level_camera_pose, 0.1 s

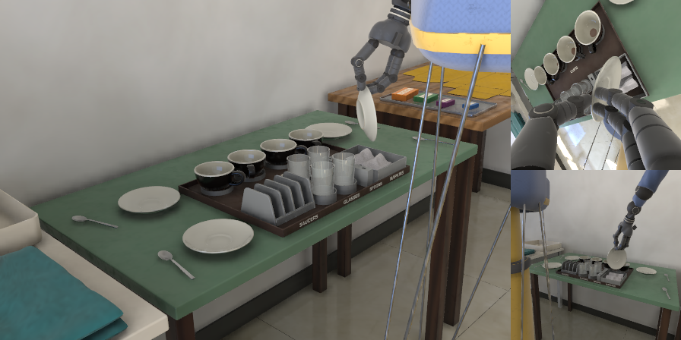R 278 379 1516, -42 90 -9, 89 43 13, 0, tips 0 -17 175, 15 6 175, -15 4 177. Base. Camera 618, -2 37 93, 100 5 0
R570595629458590491589543513000t500500500i500500500m500500500 B500500500

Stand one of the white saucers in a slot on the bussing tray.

R559591619458590486587544521000t500516494i500485492m500482490
